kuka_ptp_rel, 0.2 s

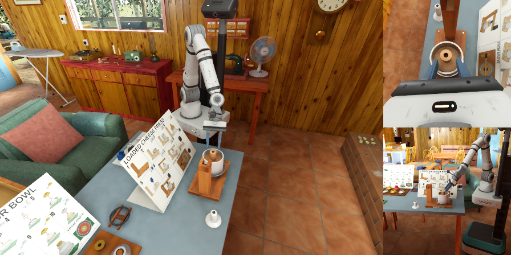R joints -61 12 128 -72 20 -84, 366 405 159, 54 30 -79, 49 -87 0, 44. Torso joints 440. Base. Camera 980 810 789, -61 -54 -58, -64 77 -4

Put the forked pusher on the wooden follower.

PTP_REL {A1 1.79, A2 -3.94, A3 -0.04, A4 12.87, A5 2.49, A6 -11.38}
GRIP(58.4)
